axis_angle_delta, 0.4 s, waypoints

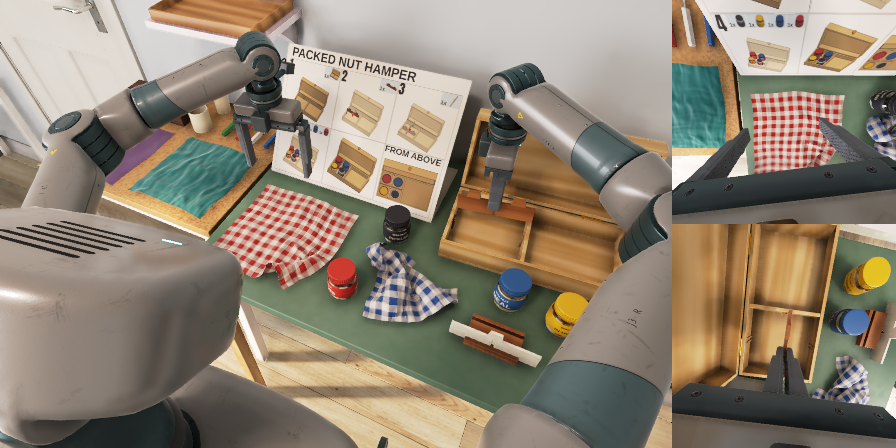R 725 -235 902, -2 -8 -100, -100 9 1, 4. L 684 236 926, 0 0 -100, 0 -100 0, 128. Base. Camera 28 -169 1569, 61 26 -75, 33 -94 -5

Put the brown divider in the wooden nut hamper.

right position: 0.8 0.1 -2.0; rotation: -0.26 -0.89 0.38 0.6; gripper: 0.0
left position: 0.0 -0.1 0.0; rotation: -0.03 -1.00 -0.03 0.1
base: 0.0 0.0 0.0
